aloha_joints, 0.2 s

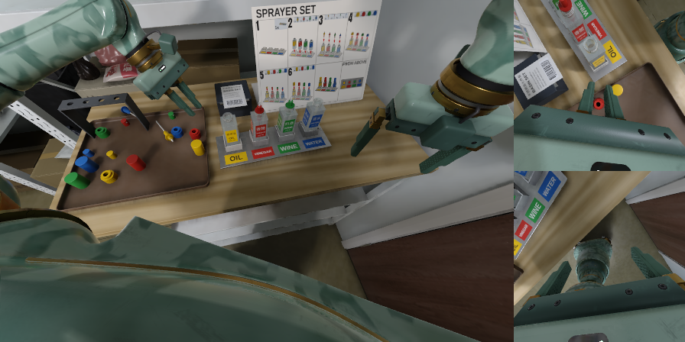R joints 120 43 -95 122 -107 109 -137, 398 -156 201, -1 0 -100, 0 -100 0, 110. L joints 78 73 -61 110 136 -96 -42, 457 297 147, 6 -46 -89, -96 23 -18, 19. Torso joints 279. Base. Head 18 60. Camera 154 21 457, 48 15 -87, 31 -95 0
[1.360, 1.273, -1.068, 1.918, 2.378, -1.682, -0.725, 0.17, 2.103, 0.748, -1.659, 2.132, -1.870, 1.909, -2.385, 1.00, 0.279, 0.000, 0.000, 0.000, 0.314, 1.046]

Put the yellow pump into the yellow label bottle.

[1.322, 1.408, -1.068, 2.105, 2.160, -1.665, -0.743, 0.17, 2.103, 0.747, -1.659, 2.133, -1.871, 1.910, -2.384, 1.00, 0.279, 0.000, 0.000, 0.000, 0.313, 1.046]
